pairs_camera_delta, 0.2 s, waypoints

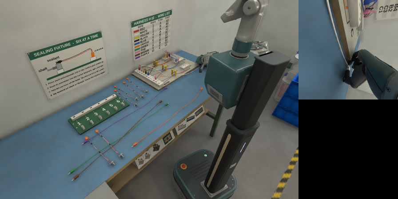R 458 -293 1578, 51 22 83, -69 -46 55, 9, tips 17 30 106, 18 64 107, 6 44 74, -10 40 66, -21 39 59. Base. Camera 1608, -1 -76 -65

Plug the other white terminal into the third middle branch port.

position x=+0 y=+2 z=+1 rotation rx=-0.7 ry=-0.2 rz=+0.2 grip=-4 thumb thumb_x=+0 thumb_y=+5 thumb_z=+0 index index_x=+0 index_y=-5 index_z=+0 ring ring_x=+0 ring_y=+0 ring_z=+0 little little_x=+0 little_y=+0 little_z=+0 | base forward=+0 left=+0 turn_left=+0.0
